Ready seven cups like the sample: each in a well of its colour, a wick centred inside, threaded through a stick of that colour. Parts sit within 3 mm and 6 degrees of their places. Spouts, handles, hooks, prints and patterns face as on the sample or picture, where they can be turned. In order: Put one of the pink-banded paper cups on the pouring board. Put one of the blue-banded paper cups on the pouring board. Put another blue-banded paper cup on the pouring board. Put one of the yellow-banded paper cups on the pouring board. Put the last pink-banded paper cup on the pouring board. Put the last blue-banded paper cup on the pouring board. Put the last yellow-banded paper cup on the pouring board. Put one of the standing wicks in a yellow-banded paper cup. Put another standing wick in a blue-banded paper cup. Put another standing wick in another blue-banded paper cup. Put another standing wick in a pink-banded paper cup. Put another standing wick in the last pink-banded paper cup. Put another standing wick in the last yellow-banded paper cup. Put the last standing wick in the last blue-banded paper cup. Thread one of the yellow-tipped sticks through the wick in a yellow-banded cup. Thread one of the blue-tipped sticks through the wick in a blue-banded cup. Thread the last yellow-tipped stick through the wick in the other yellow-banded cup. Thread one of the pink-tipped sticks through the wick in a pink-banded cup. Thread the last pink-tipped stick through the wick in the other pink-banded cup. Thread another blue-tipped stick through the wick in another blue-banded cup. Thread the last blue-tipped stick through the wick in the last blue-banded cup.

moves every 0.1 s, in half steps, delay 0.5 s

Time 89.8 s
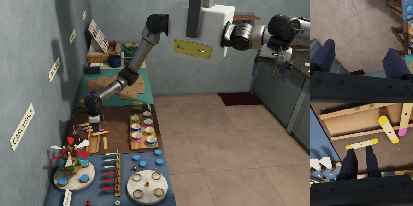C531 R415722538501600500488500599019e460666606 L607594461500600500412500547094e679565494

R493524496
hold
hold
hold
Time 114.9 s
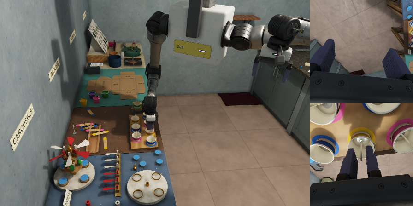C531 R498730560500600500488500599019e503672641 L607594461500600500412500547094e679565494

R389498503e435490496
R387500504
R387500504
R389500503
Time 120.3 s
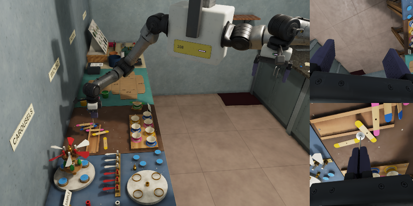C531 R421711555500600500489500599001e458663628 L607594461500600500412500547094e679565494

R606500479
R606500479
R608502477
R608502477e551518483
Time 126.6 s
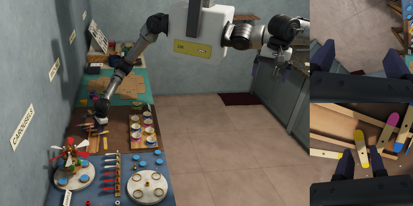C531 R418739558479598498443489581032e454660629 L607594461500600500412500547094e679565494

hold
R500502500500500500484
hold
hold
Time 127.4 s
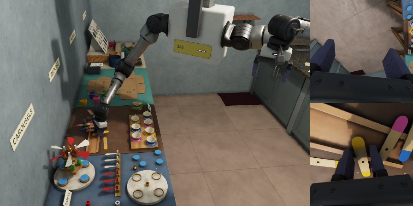C531 R417744558479598498442489581028e455661626 L607594461500600500412500547094e679565494

hold
R500482500
R500460502500502500500
R505432505499508496500e480478536
R518416514498518492500e481474546
R539414525498524490500
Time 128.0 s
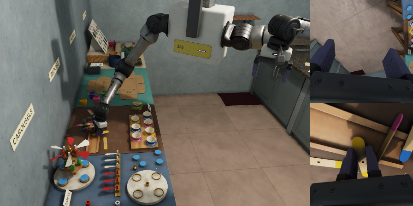C531 R417744558479598498442490581020e455661626 L607594461500600500412500547094e679565494

R563428538499526488500
R581454550499524488500
R588476556498522490500
R593492559498520492500
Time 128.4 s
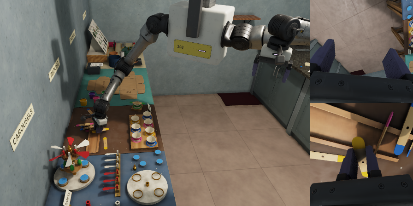C531 R418734559481598498445491583020e452658632 L607594461500600500412500547094e679565494

R595498558500520492500
R595502558500518492500
R591502559498516492500
R591506559498516492500
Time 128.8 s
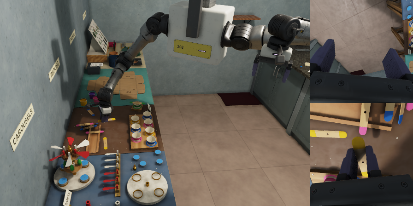C531 R431721567488599499460496592020e456655646 L607594461500600500412500547094e679565494

R588508556498516492500
R570514542500518492500
R548518527500518492500
R522522513
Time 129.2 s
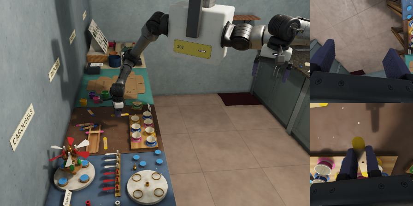C531 R451720579493600500473498596020e468653659 L607594461500600500412500547094e679565494

R508522506500504498500
R500516502
hold
hold
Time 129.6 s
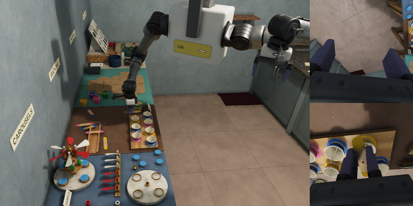C531 R467723589499600499485501599020e479652667 L607594461500600500412500547094e679565494

hold
R500504500
R501510498
R501514498
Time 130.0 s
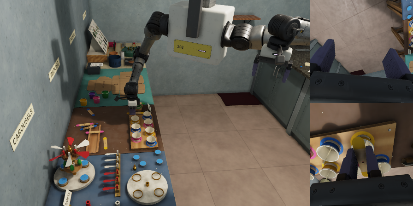C531 R469726591500600499489501599020e481653667 L607594461500600500412500547094e679565494

R500516500e497502495
R498524500
R498530499
R501528498
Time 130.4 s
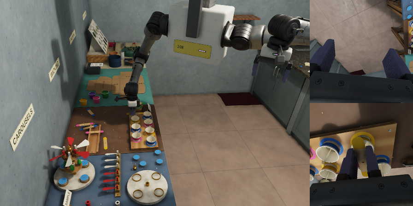C531 R469727591500600499489501599020e481653667 L607594461500600500412500547094e679565494

R500520500500500500510
R499510502500500500508
hold
hold
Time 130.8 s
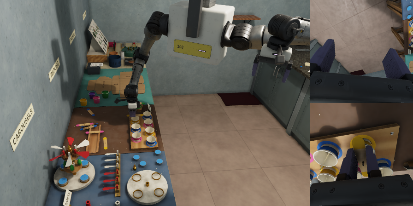C531 R469732590500600499489501599020e481655665 L607594461500600500412500547094e679565494

hold
hold
hold
hold
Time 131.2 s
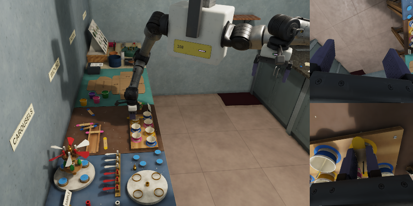C531 R469735590500600499488501599026e482656665 L607594461500600500412500547094e679565494

R500482500
R498464500500502500504
R489456505500510500500
R476462510500518500500
R446476522500526500500
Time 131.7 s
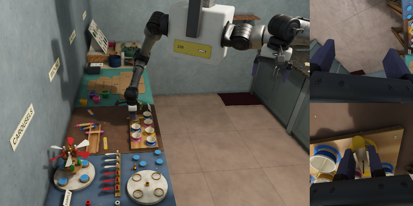C531 R469735590500600499488501599028e482656665 L607594461500600500412500547094e679565494

R418490533500528500500
R401498540500528500500
R399500542500526500500e465478507
R401500542502526500500
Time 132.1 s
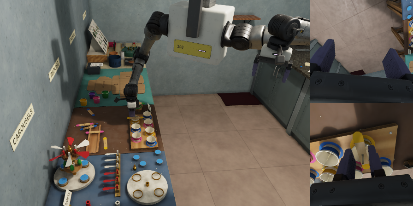C531 R466727591500600499495501600032e481653667 L607594461500600500412500547094e679565494

R399500542502530501500
R399500540500534500500
R401500542500534500500
R399498542500534502500
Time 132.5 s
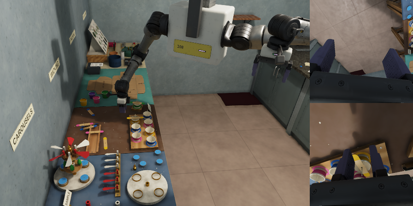C531 R448726599500600499515501599032e476649670 L607594461500600500412500547094e679565494

R399500542500532502500
R401502542500532500500
R401506540500530500500
R405516539502532500500
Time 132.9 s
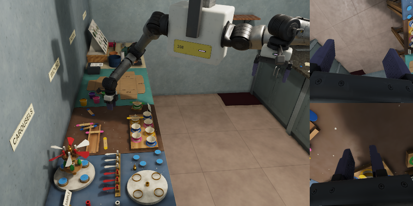C531 R427726608501600499537501593032e471647669 L607594461500600500412500547094e679565494

R414526536502534501500
R435542527502536501500
R457554519500534502500
R479552507500526500500
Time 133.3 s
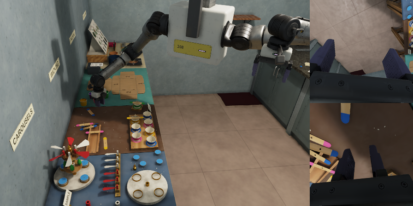C531 R406726616500600499558501582032e464647664 L607594461500600500412500547094e679565494

R494542501500514500500
R500524500
R502510500502502501500
hold
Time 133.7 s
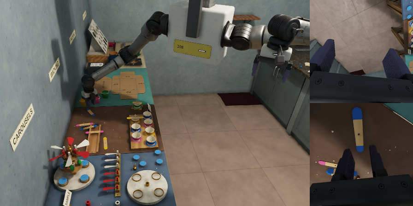C531 R391734622500600499576500565032e458651653 L607594461500600500412500547094e679565494

R500500500500500500500
hold
hold
R500512500
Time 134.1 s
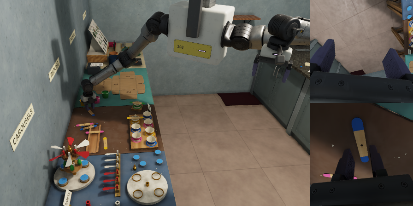C531 R391740623500600500580500559032e457654648 L607594461500600500412500547094e679565494

R500524500
R502532500
R500530498
R500524500
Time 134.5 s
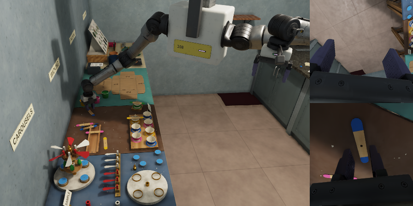C531 R391740623500600500581500559032e457654648 L607594461500600500412500547094e679565494

R500516500
R500508500
hold
hold
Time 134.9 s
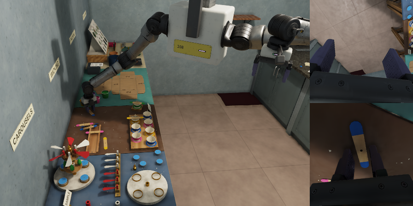C531 R391746623500600500580500559032e456656644 L607594461500600500412500547094e679565494

R500500500500500500484
hold
hold
hold
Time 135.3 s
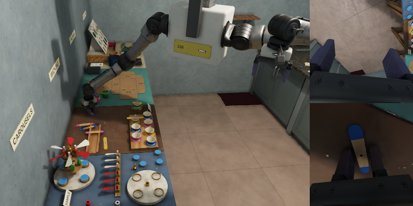C531 R391748623500600500580500559031e456656642 L607594461500600500412500547094e679565494

hold
hold
hold
hold
R500480500
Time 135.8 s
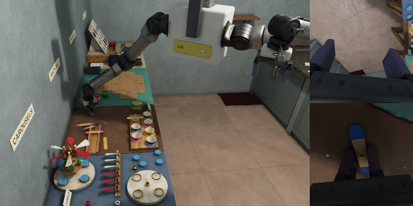C531 R391748623500600500580500559020e456656642 L607594461500600500412500547094e679565494

R502454500500496500500
R506424499500486500500e509468568
R516404490500476500500
R539404476500466500500
R560416462500462498500
R582446448500464498500
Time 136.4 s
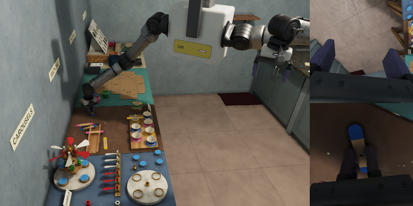C531 R391743623500600500580500560020e457655646 L607594461500600500412500547094e679565494

R590468440500468498500
R597488436500470498500
R599498436500470498500
R602502437500472500500e521510503
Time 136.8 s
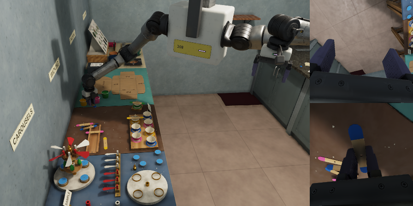C531 R398725618499600500565500576020e460647661 L607594461500600500412500547094e679565494

R600502438500472500500
R598500438500472498500
R597500436498472499500
R599500436498472500500
